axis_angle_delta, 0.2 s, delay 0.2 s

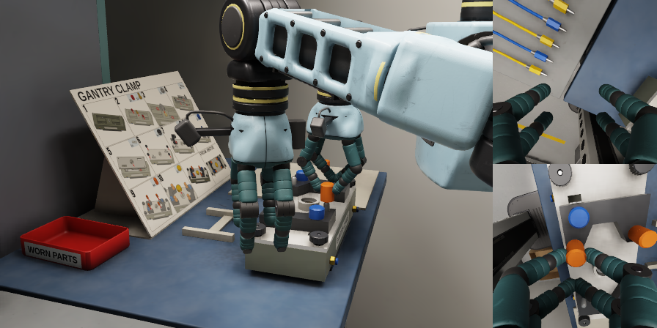R 260 49 125, 1 -8 -100, 97 -24 3, 14, tips 19 -14 130, 19 16 131, -19 5 126, -19 -5 126. L 328 318 148, 0 0 -100, 34 -94 0, 52, tips 18 34 131, 19 -34 131, -19 -34 131, -19 34 131. Base. Camera 225 847 370, 21 -94 -26, -98 -22 0

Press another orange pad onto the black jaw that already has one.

right position: 0.1 0.1 -1.0; gripper: 0.0; thumb: 0.0 3.0 -1.7; index: 0.0 -4.5 -3.5; middle: 0.0 -3.0 -2.3; ring: 0.0 3.0 -2.4
left position: 0.0 0.0 0.0; rotation: 0.76 0.65 -0.05 0.1; gripper: 5.2; thumb: 0.0 0.0 0.0; index: 0.0 0.0 0.0; ring: 0.0 0.1 0.0
base: 0.0 0.0 0.0
